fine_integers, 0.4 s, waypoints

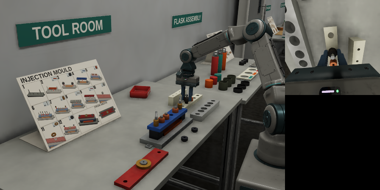R 525 -282 46, 0 1 -100, 100 -8 -1, 27. Base. Camera 48 1138 566, 44 -84 -32, -89 -46 0
52535,-28224,4640,-23018,-21231,-44,2722,0,0,0

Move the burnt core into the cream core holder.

52497,-28226,3754,-23028,-21228,-43,2063,17,0,-1
